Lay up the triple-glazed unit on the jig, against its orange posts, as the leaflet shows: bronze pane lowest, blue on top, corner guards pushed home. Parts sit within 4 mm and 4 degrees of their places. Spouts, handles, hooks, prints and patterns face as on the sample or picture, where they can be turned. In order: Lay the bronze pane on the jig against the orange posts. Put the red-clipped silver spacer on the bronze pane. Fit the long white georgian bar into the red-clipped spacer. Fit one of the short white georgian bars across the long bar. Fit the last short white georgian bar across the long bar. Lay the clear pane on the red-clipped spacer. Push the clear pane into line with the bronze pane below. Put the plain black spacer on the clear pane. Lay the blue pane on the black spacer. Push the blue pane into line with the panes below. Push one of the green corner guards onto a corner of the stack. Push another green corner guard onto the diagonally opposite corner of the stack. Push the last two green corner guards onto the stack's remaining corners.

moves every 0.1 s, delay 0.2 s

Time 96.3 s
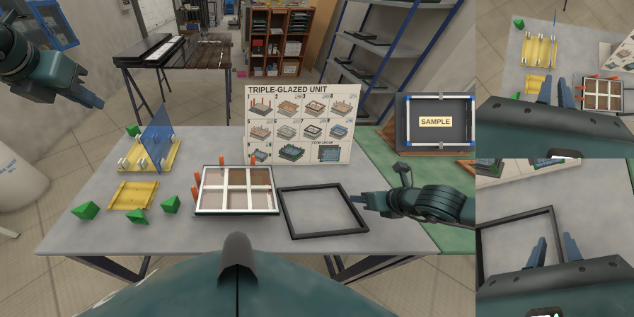C545 R598621331494582558599500510034e635540242 L419548341503583555600502493014e373548271 E500545

L500549500e493508477
L500541500
L500524500
hold
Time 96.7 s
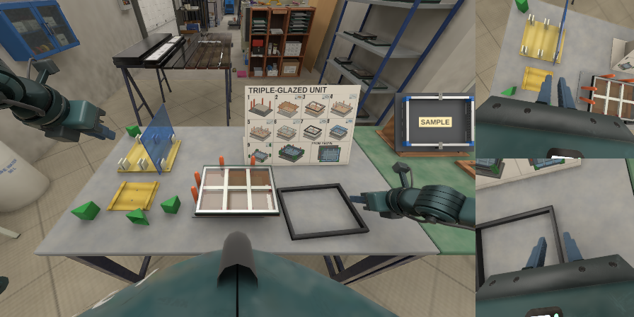C545 R598621331494582558599500510034e635540243 L417569339501585553600500499014e369551260 E500545

L500501500
L500500500
R500502501
R499512504
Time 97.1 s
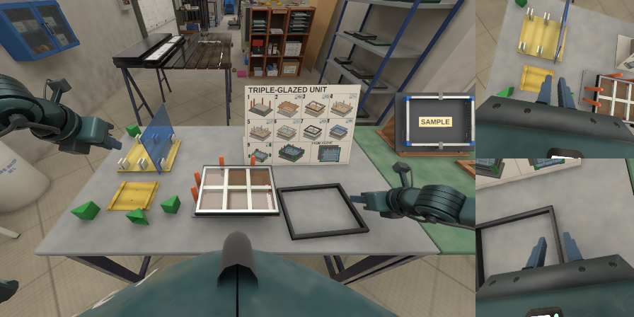C545 R598621331494582558599500510034e635540242 L417576339501585553600500499014e369551257 E500545

R499522506
R499525506500499500500
R500522504
R500518501
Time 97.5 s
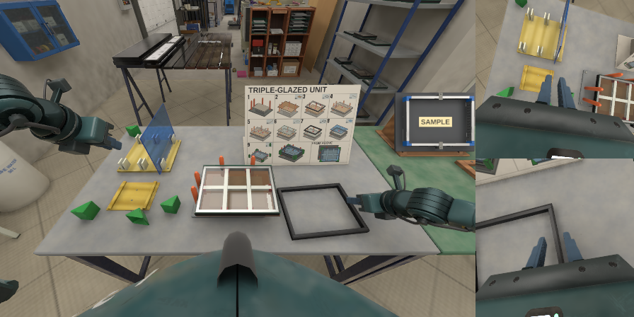C545 R598627333494582558599500510034e634542246 L417575339501585553600500499014e369551257 E500545

R500513500
R500508500
hold
hold
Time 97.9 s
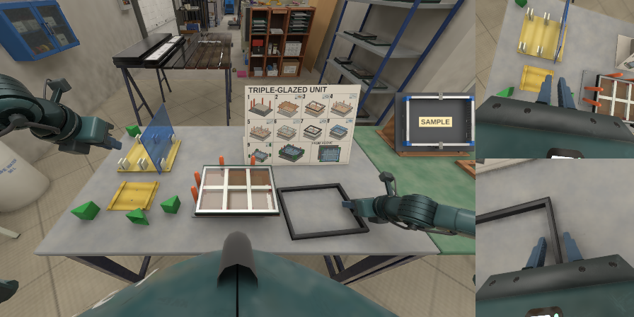C545 R598634334494582558599500511034e634545250 L417575339501585553600500499014e369551257 E500545

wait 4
R500500500500500500473
hold
hold
hold
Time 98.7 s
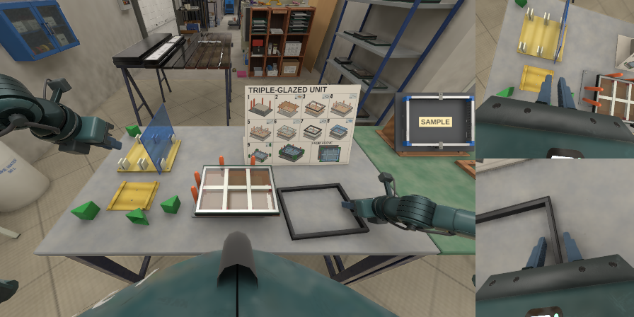C545 R598634334494581558599500511030e634546250 L417575339501585553600500499014e369551257 E500545

hold
hold
R500492500
R500477500
